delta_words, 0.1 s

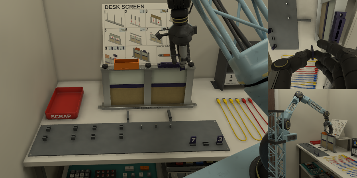R 203 484 1036, 14 99 10, -3 -10 99, 0, tips 0 -13 176, 30 19 178, 0 11 178, -30 19 178. Base. Camera 761, -1 52 86, 100 1 0

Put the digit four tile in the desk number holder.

R left 14 up 16 away 41 tipright 1 close 1t500504498i500501500m500492496r500499500
